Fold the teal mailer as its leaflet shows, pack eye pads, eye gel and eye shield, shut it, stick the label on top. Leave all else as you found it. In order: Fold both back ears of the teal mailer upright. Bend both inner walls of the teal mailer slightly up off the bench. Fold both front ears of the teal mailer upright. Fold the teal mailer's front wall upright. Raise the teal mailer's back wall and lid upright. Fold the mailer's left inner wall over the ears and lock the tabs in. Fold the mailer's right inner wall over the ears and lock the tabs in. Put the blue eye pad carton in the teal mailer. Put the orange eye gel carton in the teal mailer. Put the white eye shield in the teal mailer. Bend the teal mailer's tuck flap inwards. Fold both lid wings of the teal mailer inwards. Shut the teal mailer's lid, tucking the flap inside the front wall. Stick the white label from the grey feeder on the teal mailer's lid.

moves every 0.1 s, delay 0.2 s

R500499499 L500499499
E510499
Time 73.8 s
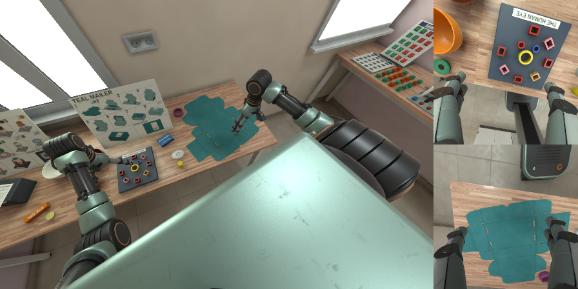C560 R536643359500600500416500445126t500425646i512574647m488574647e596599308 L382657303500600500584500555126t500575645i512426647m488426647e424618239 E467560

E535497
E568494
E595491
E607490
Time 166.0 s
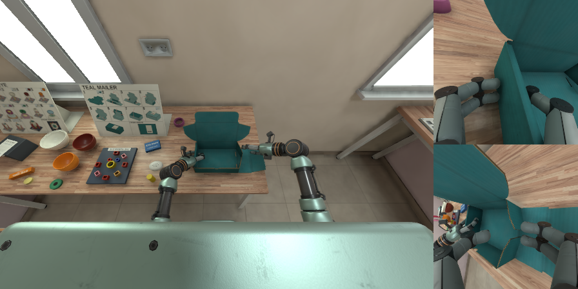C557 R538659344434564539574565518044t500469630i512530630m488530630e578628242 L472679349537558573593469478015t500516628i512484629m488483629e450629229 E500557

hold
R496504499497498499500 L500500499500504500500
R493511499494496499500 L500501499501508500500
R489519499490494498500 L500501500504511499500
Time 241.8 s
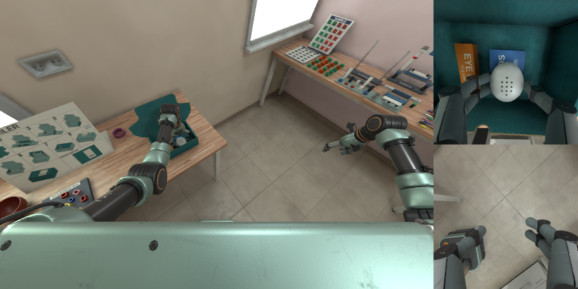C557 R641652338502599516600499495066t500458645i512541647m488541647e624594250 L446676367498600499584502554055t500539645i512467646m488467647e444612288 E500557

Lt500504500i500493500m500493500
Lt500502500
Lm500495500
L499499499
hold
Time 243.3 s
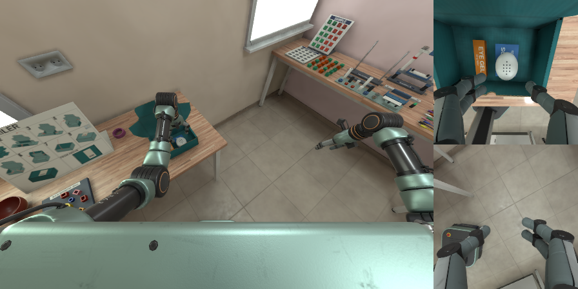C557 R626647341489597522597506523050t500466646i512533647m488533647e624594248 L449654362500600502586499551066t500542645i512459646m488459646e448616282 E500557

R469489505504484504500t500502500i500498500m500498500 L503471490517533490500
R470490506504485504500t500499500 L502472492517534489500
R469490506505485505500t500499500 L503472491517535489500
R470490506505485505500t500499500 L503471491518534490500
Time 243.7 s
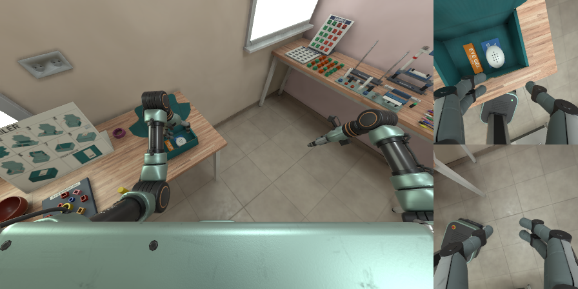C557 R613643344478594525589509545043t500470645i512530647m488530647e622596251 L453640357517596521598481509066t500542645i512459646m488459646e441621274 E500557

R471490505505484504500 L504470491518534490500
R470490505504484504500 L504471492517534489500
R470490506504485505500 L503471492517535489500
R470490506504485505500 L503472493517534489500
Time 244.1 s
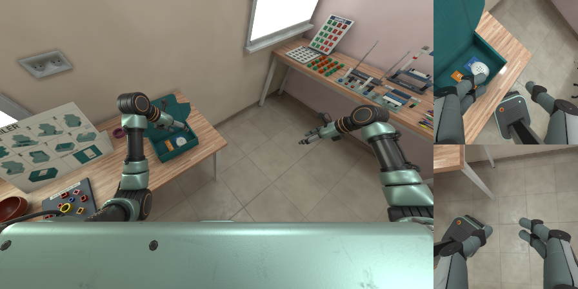C557 R600639347466591525576511564044t500469645i512530647m488530647e618601255 L456628354543586529585473455066t500542645i512459646m488459646e425622270 E500557

R471490506505485504500 L504471493517534489500
R471490506505485504500 L504471492518534489500
R470490506504485505500 L504470493518534489500
R470490506504485505500 L504472493517533489500
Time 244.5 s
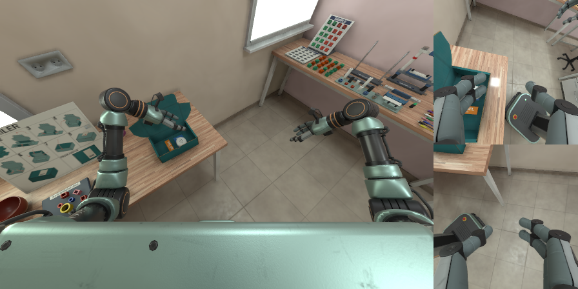C557 R588635350455587522559511580044t500469645i512530647m488530647e612605261 L458616351568571521548479415066t500542645i512459646m488459646e412617272 E500557

R471491506505484504500 L504477495514527491500
R471491506505484504500 L503483496510520494500
R471490505504485504500 L502491497505511497500
R470490505504485505500
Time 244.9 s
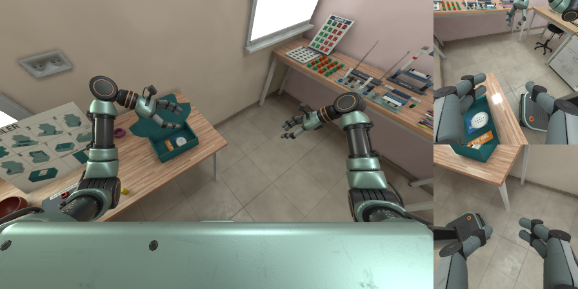C557 R575632352445582515538508592044t500469645i512530647m488530647e603609269 L460605348582557503506497400066t500542645i512459646m488459646e411612279 E500557

R470490506504485505500 L500499498
R470490506505484504500
R471490506505485504500
R474491505504487504500
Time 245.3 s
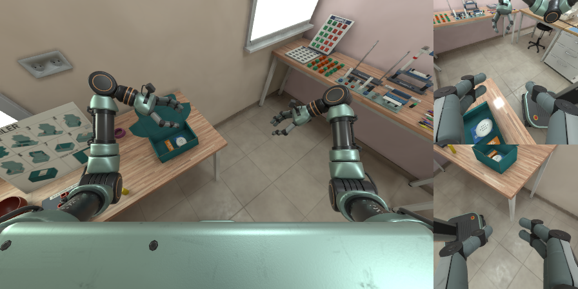C557 R562628355437577507516504599044t500469645i512530647m488530647e593610278 L461604348583556499499499400066t500542645i512459646m488459646e411612280 E500557

R484494503502492503500
R494497500501497501500
hold
hold
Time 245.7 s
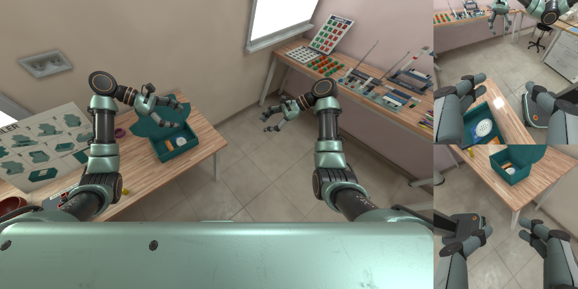C557 R554625357433574500500500600044t500469645i512530647m488530647e587609282 L461604347583556499499499400066t500542645i512459646m488459646e411612279 E500557

hold
hold
R501500500
hold
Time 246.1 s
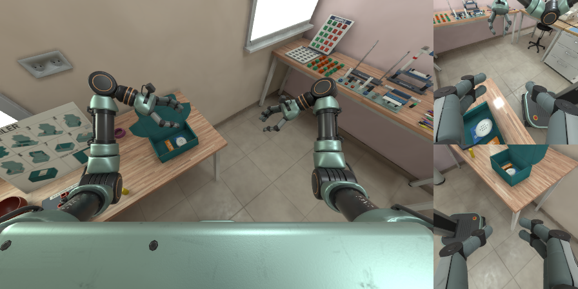C557 R553625357433574500501500600044t500469645i512530647m488530647e587609282 L461604347583556499499499400066t500542645i512459646m488459646e411612280 E500557

hold
hold
B502499503
B507497513
B515494527
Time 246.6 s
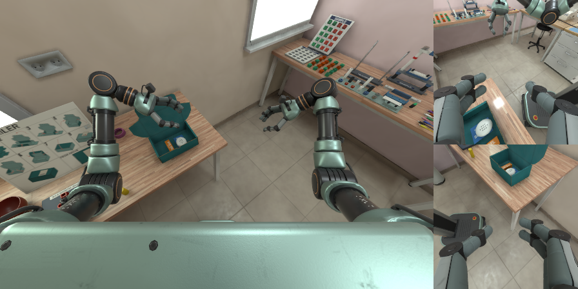C557 R554625357433574500501500600044t500469645i512530647m488530647e587609283 L461604348583556499499499400066t500542645i512459646m488459646e411612280 E500557

B523492540
B530490552
B536488562
B540486571
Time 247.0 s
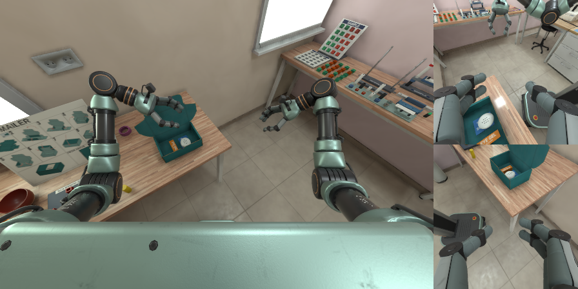C557 R554625358433574501501500600044t500469645i512530647m488530647e586609287 L461603348583556499499500400066t500542645i512459646m488459646e411612281 E500557

B542486574
B543486578
B543486576
B541486572
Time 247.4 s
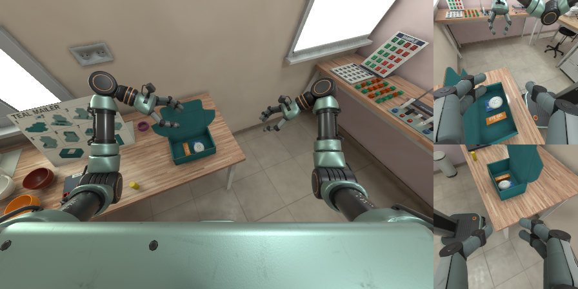C557 R554625357433574500501500600044t500469645i512530647m488530647e586609287 L461604348583556499499499400066t500542645i512459646m488459646e410612280 E500557

B537487565
B531489556
B525492545
B517494532
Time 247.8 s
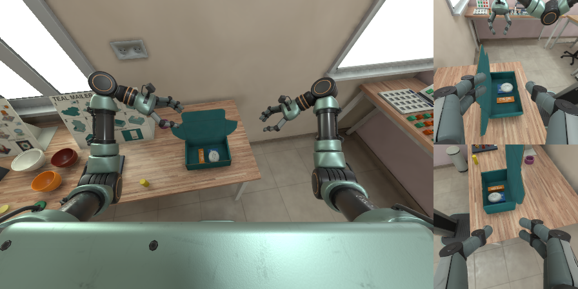C558 R554625357433574500501500600044t500469645i512530647m488530647e586609284 L461604347583556499499499400066t500542645i512459646m488459646e410612278 E500557

B509497517
hold
hold
hold
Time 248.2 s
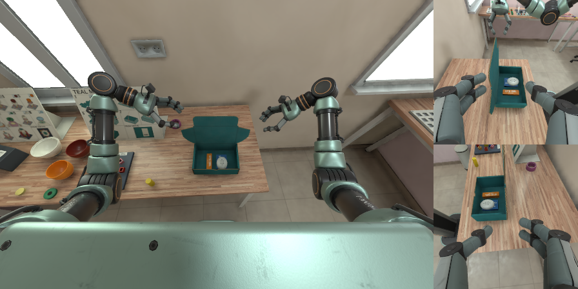C558 R554625356433574500500500600044t500469645i512530647m488530647e587609281 L461604347583556499499499400066t500542645i512459646m488459646e411612278 E500557

hold
hold
L502501503t500496500i500504500m500504500
L505503505t500495500i500505500m500505500
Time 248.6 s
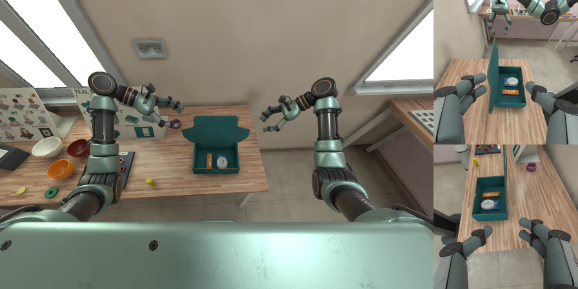C557 R554625357433574500501500600044t500469645i512530647m488530647e587609283 L461604348583556499499499400066t500542645i512459646m488459646e411612280 E500557

L510506511501500500500t500495500i500505500m500505500
L515509516t500495500i500505500m500505500
L518510518501499500500t500495500i500505500m500505500
L518511515501499500500t500495500i500505500m500505500
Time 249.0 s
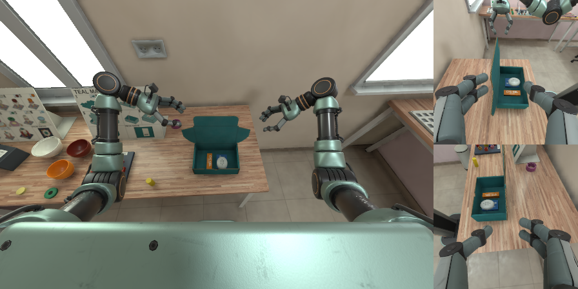C557 R554625357433574500501500600044t500469645i512530647m488530647e587609283 L464606351583556499499500400056t500538645i512464646m488464647e417612283 E500557

L518511509t500495500i500505500m500505500
L517511502t500495500i500505500m500505500
L517511499t500495500i500505500m500505500
R500499498 L517510498t500495500i500505500m500505500
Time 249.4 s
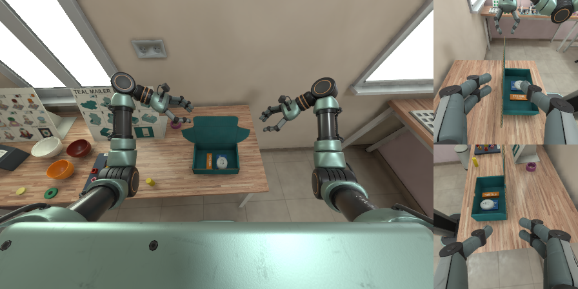C557 R554625357433574500501500600044t500469645i512530647m488530647e587609282 L471611357583556500500501400045t500532645i512470647m488469647e425613284 E500557

L516510499t500495500i500505500m500505500
L514510499t500495500i500505500m500505500
L511507499t500496500i500505500m500505500
L507504499t500495500i500505500m500505500
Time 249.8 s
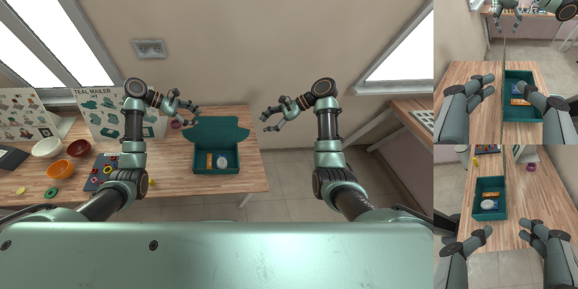C557 R554625357433574500501500600044t500469645i512530647m488530647e587609282 L478616357583556500500501400033t500526645i512475647m488475647e431615283 E500557

Lt500496500i500505500m500505500
Lt500496500i500505500m500505500
Lt500496500i500505500m500505500
Lt500496500i500505500m500505500
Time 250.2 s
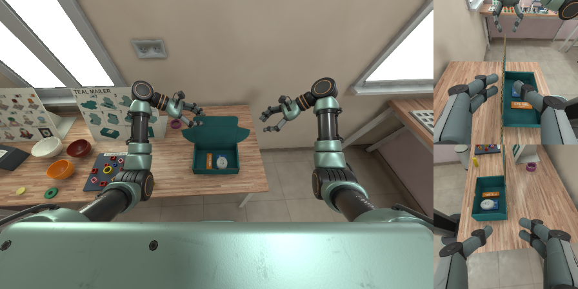C557 R554625357433574500501500600044t500469645i512530647m488530647e587609282 L481618357583556500500501400022t500520645i512481647m488481647e433615283 E500557

Lt500496500i500505500m500505500
Lt500496500i500505500m500505500
Lt500496500i500505500m500505500
Lt500496500i500505500m500505500
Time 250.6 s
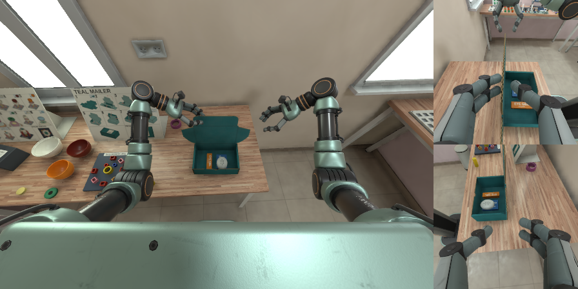C557 R554625357433574500501500600044t500469645i512530647m488530647e587609282 L481618357583556500500501400012t500516645i512487647m488487647e433615283 E500557

L500499498t500496500i500505500m500505500
Lt500496500i500505500m500505500
Lt500496500i500505500m500505500
Lt500498499i500503499m500503499
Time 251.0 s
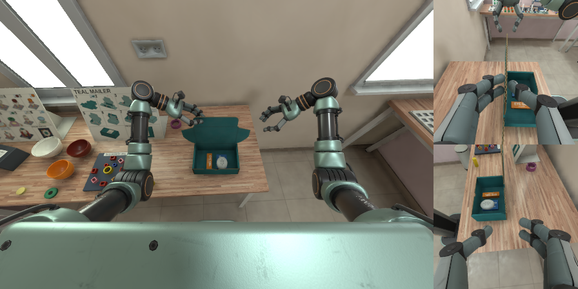C557 R554625357433574500501500600044t500469645i512530647m488530647e587609282 L481618357583556500500501400002t500511645i512492647m488492647e433615283 E500557

Lt500491495i500507496m500507496
Lt500485492i500511494m500511494
L500499497503500500500t500484492i500512494m500512494
L499499495509500500500t500484492
L499500492517500500500
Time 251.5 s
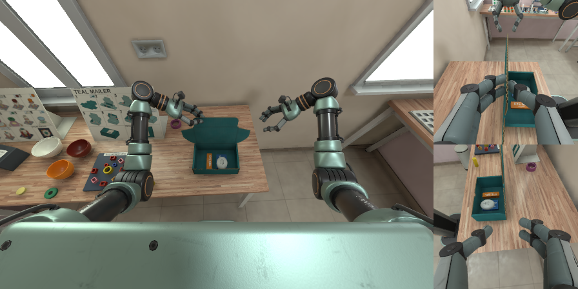C557 R554625357433574500501500600044t500469645i512530647m488530647e587609282 L481618357583556501500501400000t500509645i512494646m488494646e433616282 E500557

L499502489524500500500
L499504487528500500500i500513494
L500506487529500500500
L499509487529500500500i500516493m500510495
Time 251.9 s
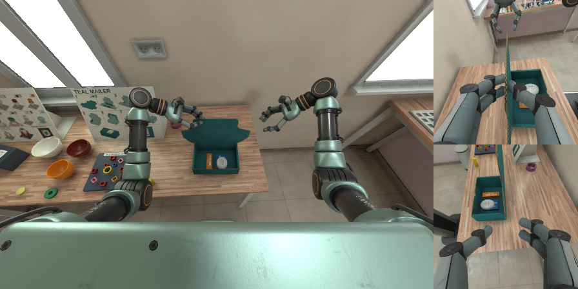C557 R554625357433574500501500600044t500469645i512530647m488530647e587609282 L481618354583554516500528404000t500509644i512493647m488495646e431622271 E500557

L499511488529500500500
L499513489530500500500t500486494i500518492
L499516490529500501500t500487494i500520491
L499518491529500501500
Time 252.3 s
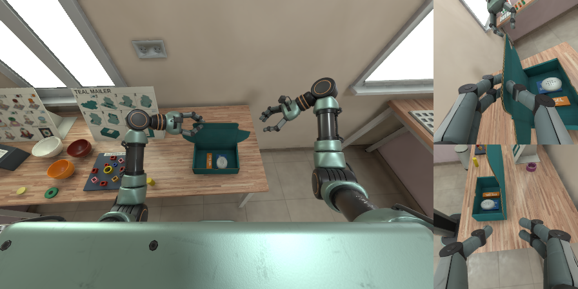C557 R554625358433574500501500600044t500469645i512530647m488530647e587609283 L481619350583541537501566425000t500507644i512489648m488496646e429628253 E500557

L500519492529500501500
L500518493529500501500
L499517494529500501500
L499518496530500500500
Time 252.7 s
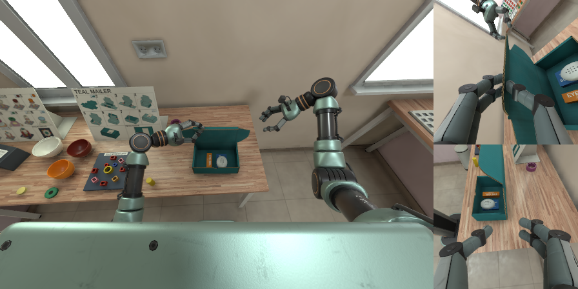C557 R554625358433574500501500600044t500469645i512530647m488530647e587609283 L481624346583522551500591459000t500507644i512491647m488494646e429630238 E500557

L500518498530499500500
L500518499530499500500
L499517501530500501500
L500517502530500501500
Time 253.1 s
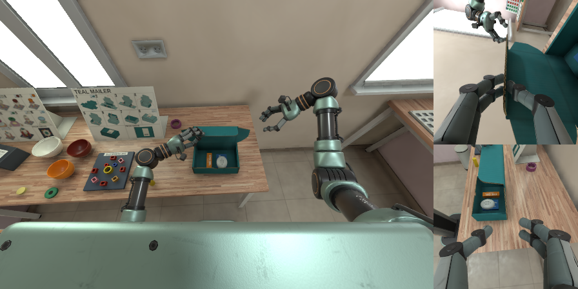C557 R554625358433574500501500600044t500469645i512530647m488530647e587609283 L481630345583499556501600501000t500507644i512492647m488494646e432630233 E500557

L500517504530500500500
L499514503526499500500
L499511503521499500500
L499506501509500500500
